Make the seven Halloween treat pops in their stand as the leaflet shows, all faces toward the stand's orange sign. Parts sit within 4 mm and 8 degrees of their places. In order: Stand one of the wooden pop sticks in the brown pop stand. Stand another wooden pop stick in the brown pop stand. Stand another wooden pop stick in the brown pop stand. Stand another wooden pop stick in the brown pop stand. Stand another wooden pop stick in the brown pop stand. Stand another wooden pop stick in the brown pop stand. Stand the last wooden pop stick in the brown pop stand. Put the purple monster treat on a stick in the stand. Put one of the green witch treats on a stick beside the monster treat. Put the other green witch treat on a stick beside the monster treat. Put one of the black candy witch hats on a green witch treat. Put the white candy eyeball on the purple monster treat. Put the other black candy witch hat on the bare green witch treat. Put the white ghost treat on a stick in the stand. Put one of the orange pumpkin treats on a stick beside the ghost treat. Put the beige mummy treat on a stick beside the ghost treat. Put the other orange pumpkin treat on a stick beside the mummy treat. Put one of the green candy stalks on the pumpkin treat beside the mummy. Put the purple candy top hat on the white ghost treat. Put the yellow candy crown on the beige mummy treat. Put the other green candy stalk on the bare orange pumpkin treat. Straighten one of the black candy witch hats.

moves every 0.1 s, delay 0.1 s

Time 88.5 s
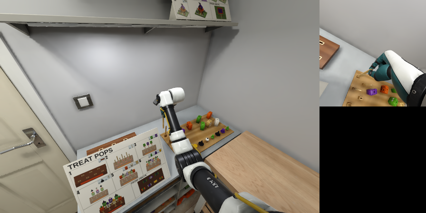C534 R503620404500600499461501592000t515540624i517553626m507545562r490542556l478542550e526609314 E477533

R441520516501507499500
R446518514501506499500
R456515511501505500500
R468511508501504500500
R482507504
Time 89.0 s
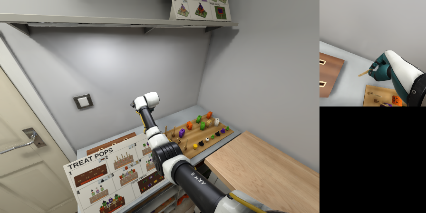C534 R476630411500600499471501596000t515540624i517554626m507545562r490542556l478542550e507597314 E477533

hold
Rt502509497r500501500
hold
hold
R499498499501500500500
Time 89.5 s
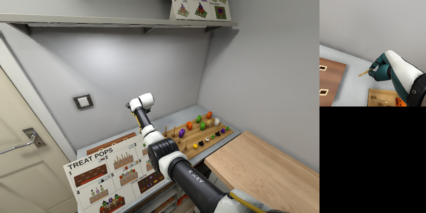C534 R472632413500600499473501596000t515540624i517554626m507545562r490543556l478542550e504594315 E477533

B500500501
B498506509
B494516524
B489528541
B486536555
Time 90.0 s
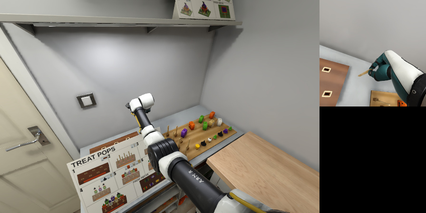C534 R471632412500600500473500596000t515540624i517554626m507545562r490543556l478542550e502594313 E477533

B484540561
B484540560
B486534553
B490525540
B495514522
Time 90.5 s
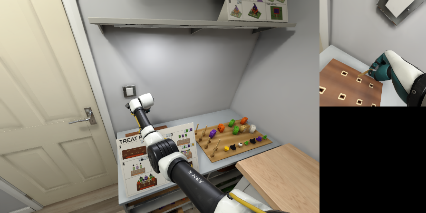C533 R472631413501600500473500596000t515540624i517554626m507545562r490543556l478542550e506595315 E477533

hold
hold
Rt503509497
hold
hold
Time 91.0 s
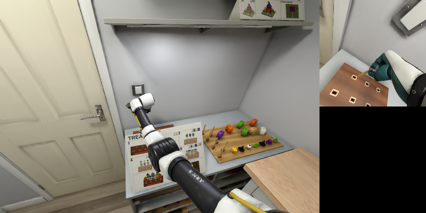C534 R472632413500600500473500596000t516540624i517554626m507545562r490543556l478542550e503594314 E477533

R497497496500500500500
hold
hold
hold
hold
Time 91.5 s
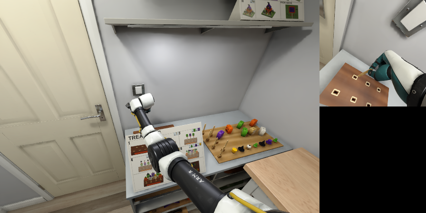C534 R472632413500600500473500596000t516540624i517553626m507545562r490543556l478542550e504594315 E477533

hold
hold
hold
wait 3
R499503495501505500500
R498509492502510500500
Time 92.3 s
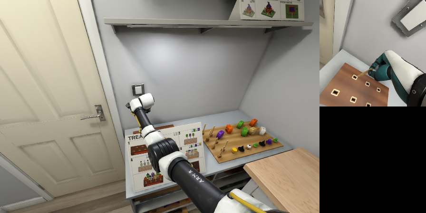C534 R472632413500600500473500596000t516540624i517553626m507545562r490543556l478542550e504594315 E477533

R497515492502510500500
R498516495502506500500
R499512497501503500500
hold
hold
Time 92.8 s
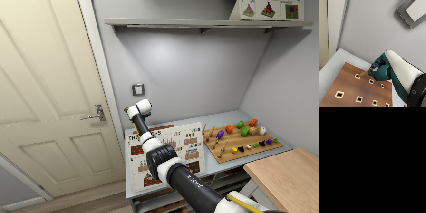C534 R471639411500600502484498599000t516540624i517553626m507545562r490543556l478542550e503599311 E477533

hold
R500499498
R500501498
R500503498
R500504498
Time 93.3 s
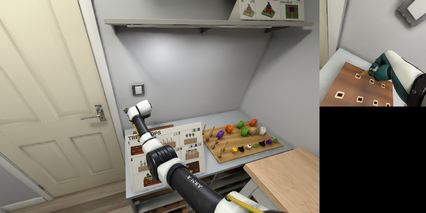C534 R471639411500600502485498599000t516540624i517553626m507545562r490543556l478542550e503599311 E477533

R500505498
R500505498
R500505498
R500504497
R499504497
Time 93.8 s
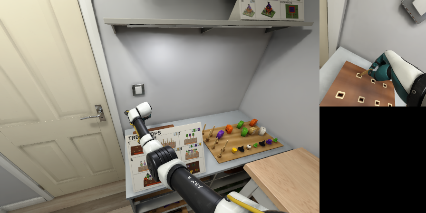C534 R471643410500600502485498599000t516540624i517553626m507545562r490543556l478542550e503600310 E477533

R499504497
R499504497
R500506497
R500507496
R501509496
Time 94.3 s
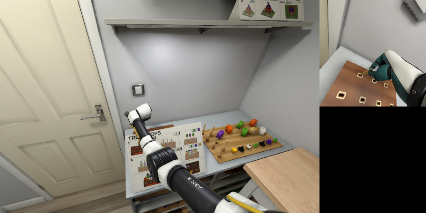C534 R471645410500600503485497599000t516540624i517553626m507545562r490543556l478542550e503601310 E477533

R501509496
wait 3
R501507496
hold
hold
R503497498
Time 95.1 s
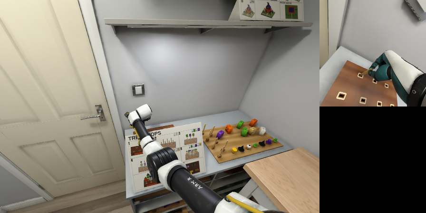C534 R471645411499600504485496599000t516540624i517553626m507545562r490543556l478542550e503601310 E477533

R505488500
R506479504
R505477507
R503484504
hold
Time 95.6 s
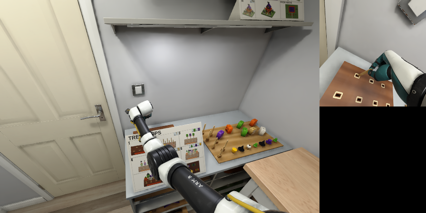C534 R473640412500600502485498599000t516540624i517553626m507545562r490543556l478542550e504599311 E477533

hold
hold
R499498498
hold
hold
R500496498
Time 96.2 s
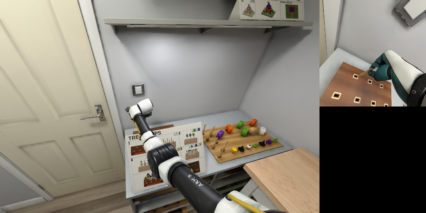C534 R473638412500600502485498599000t516540624i517553626m507545562r490543556l478542550e504598312 E477533

R500489498e501489501
R499480498e501478501
R499472499e501470501
R500473498e501472501
R500479498e501475501
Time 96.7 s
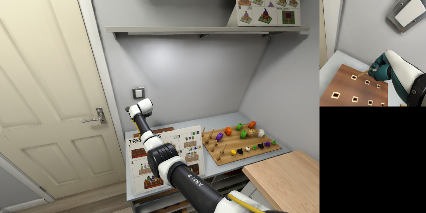C533 R473637413500600502485498599000t516540624i517553626m507545562r490543556l478542550e503599313 E477533

R500485499e501481501
Rt502508497i501490496e501490501
hold
hold
hold
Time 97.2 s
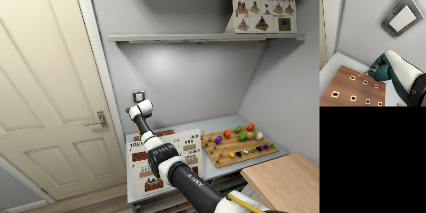C533 R473639413500600502485498599000t516540624i517553625m507545562r490543556l478542550e503597313 E477533

hold
R510500501500498500500
R522504505499496500500
R535509508499494500500
R539509510499493500500
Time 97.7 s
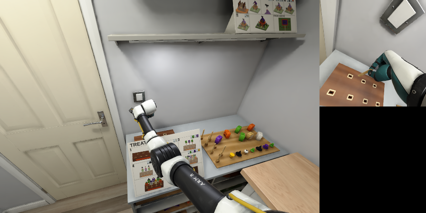C533 R478640415500600501481499598000t516539624i517553625m507545562r490543556l478542550e506598314 E477533

R536508508499494500500
R527505506499495500500
R515502502
R505499500
hold
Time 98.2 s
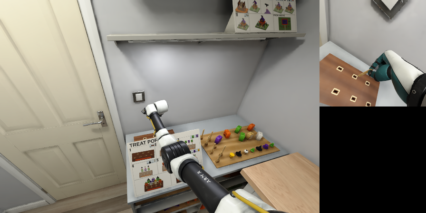C533 R491644418500600500473500596000t516539624i517553625m507545562r490543556l478542550e515600317 E477533

hold
hold
hold
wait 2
R498501497501503500500
R497505495501506500500
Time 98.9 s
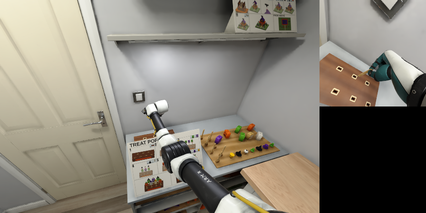C533 R492644419500600500474500596000t516539624i517553625m507545562r490543556l478542550e515599317 E477533

R496509494502509500500
R497511494502509500500
R497512495501507500500
R498512496
R499506498
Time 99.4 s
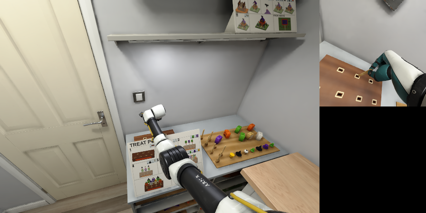C533 R490650417500600502486498599000t516539624i517553625m507545562r490543556l478542550e514603314 E477533

hold
R500498499501500500500
hold
hold
R500498499
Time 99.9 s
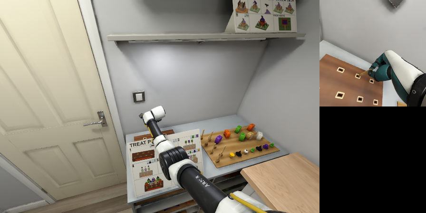C533 R490651417500600503486497599000t516539624i517553625m507545562r490543556l478542550e513604314 E477533

R501499501
R501500502
R501502501
R500503499
R500504498
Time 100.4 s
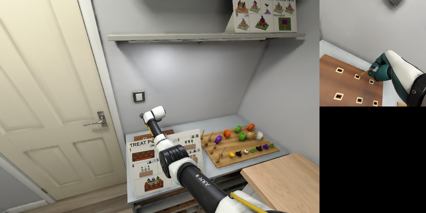C533 R491652418500600503486497599000t516539624i517553625m507545562r490543556l478542550e514602315 E477533

R499504497
R499506496t501509498i501491497
R500498499
hold
hold
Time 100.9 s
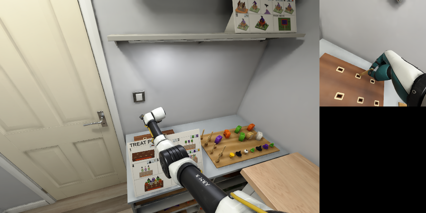C533 R491653418500600503486497599000t516539625i517553626m507545562r490543556l478542550e514603315 E477533

hold
hold
hold
R500488500
R502479503
R504474506
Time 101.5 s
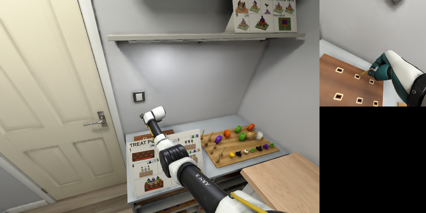C533 R491652418500600502486498599000t516540625i516553626m507545562r490543556l478542550e514602315 E477533

R504477505
R503485503
hold
hold
hold
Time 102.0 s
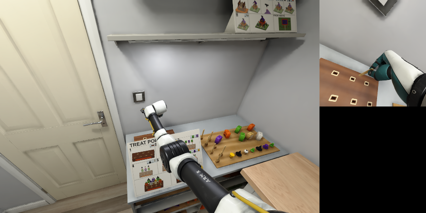C533 R493644421500600503486497599000t516540625i516553626m507545562r490543556l478542550e514599318 E477533

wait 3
R495505491
R491512484500501500500
R491517483t500509497
R494516490
R498510495
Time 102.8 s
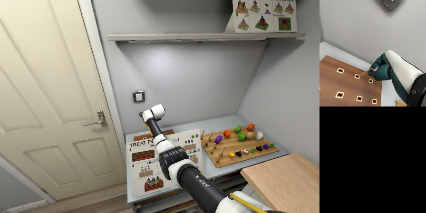C533 R490649416500600502487498599000t515540625i516553626m507545562r490543556l478542550e513604314 E477533

hold
hold
hold
R500500499
R500502499
R500503499
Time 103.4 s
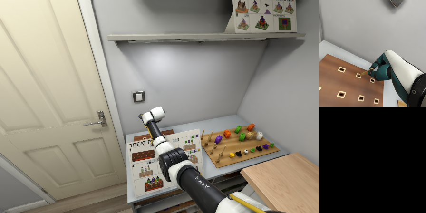C533 R490652416500600502487498599000t515540625i516553626m507545562r490543556l478542550e513605313 E477533

R500504499
R500504499
R500504498
R500504498
R500504498
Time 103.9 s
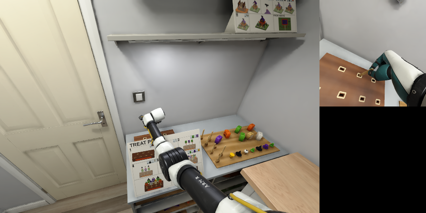C533 R490654416500600502487498599000t515540625i516553626m507545562r490543556l478542550e513604313 E477533

R500504498
R499504498
R499505498
R499504498
R500504498
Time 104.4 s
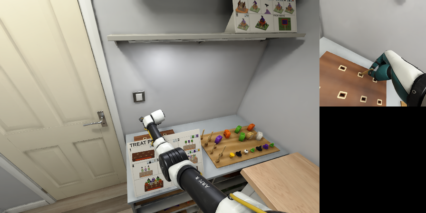C533 R490658416500600502487498599000t515540625i516553626m507545562r490543556l478542550e513604313 E477533

R500504497
R500503497
R500501498
hold
hold
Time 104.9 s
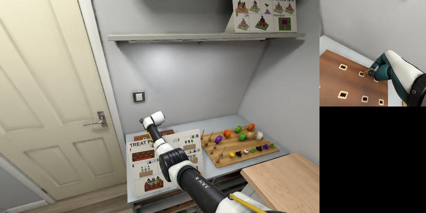C533 R490660416500600502487498599000t515540625i516553626m507545562r490543556l478542550e513605313 E477533

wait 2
Rt500505498i501495498
Rt500501500i500499500
Rt500498500i500502500
Rt500496500i499504500
Rt500491499i499509499m500500502r500499502l500499501
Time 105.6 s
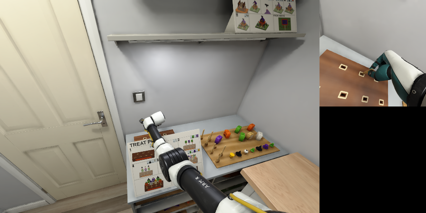C533 R490660416500600502487498599000t515538625i516554626m507545562r490543556l478542550e513605313 E477533

Ri499509500m500500504r500498504l500499503
Rt500495500i499506500m500499505r500497505l501498506
Rm500498507r500499506l501499504
R499492498m500499504r500499504l501498503
R499480498m499501503r500500504l501499503
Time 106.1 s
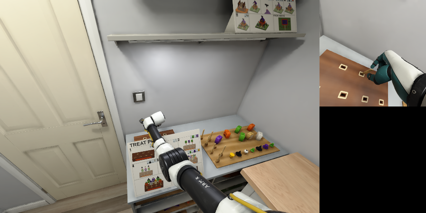C533 R490660416500600502487498599009t515530625i515564625m507544569r490540562l479540556e513605313 E477533

R502465498m499500502r500500502
R508452497m500500502r500500502l500500502
R522452495500499500500m500500502
R542464492499498500500m500500502l500500501
R558483488499497500500
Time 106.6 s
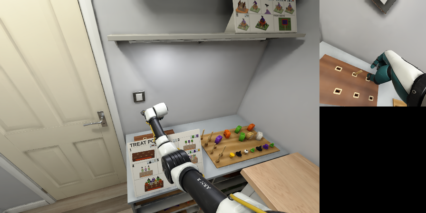C533 R499641415500600503486497599009t515530625i515564625m506544573r490540566l479539559e519608313 E477533

R566496487499497500500
R567504487499497500500m500500501
R567506488
R566506487499498500500
R566506487499497500500
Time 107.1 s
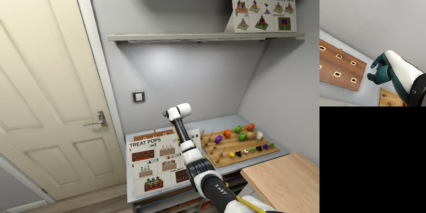C533 R531643409500600501482498598009t515530625i515564625m506544574r490540566l479539559e546617308 E477533

R566506487499497500500
R567506487500497500500
R566506487500498500500
R567506487500498500500
R564505488499498500500
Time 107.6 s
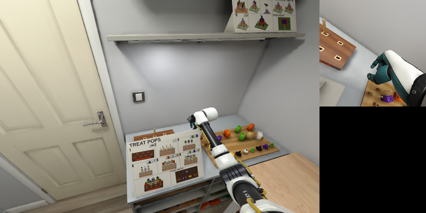C533 R560646404500600501478499597009t515530625i515564625m506544574r490540566l479539559e570615303 E477533

R559505489499498500500
R549504490500498500500
R539503492500498500500
R526501494
R512499496
